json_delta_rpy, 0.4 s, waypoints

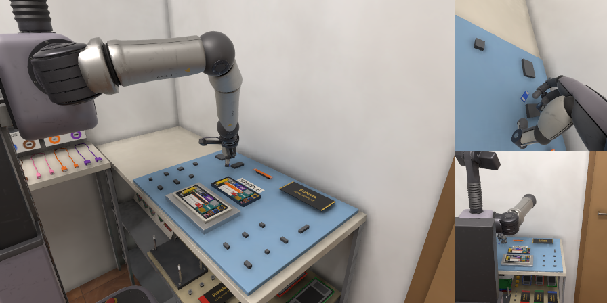R 531 -35 39, 1 1 -100, 68 73 1, 26, tips 13 13 90, 13 66 91, 6 36 62, -8 34 55. Base. Camera -28 -756 486, 56 72 -40, 78 -62 -2

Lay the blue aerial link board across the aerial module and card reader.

{"arm": {"position": {"x": 27.6, "y": 29.2, "z": -20.9}, "rotation": {"roll": -0.5, "pitch": 0.6, "yaw": 0.0}, "grip": 0.33, "thumb": {"thumb_x": -0.1, "thumb_y": -0.2, "thumb_z": 0.0}, "index": {"index_x": 0.2, "index_y": -0.3, "index_z": -0.1}, "middle": {"middle_x": 0.0, "middle_y": -0.1, "middle_z": -0.1}, "ring": {"ring_x": 0.0, "ring_y": 0.0, "ring_z": 0.1}}, "base": {"forward": -0.1, "left": 0.0, "turn_left": 0.0}}
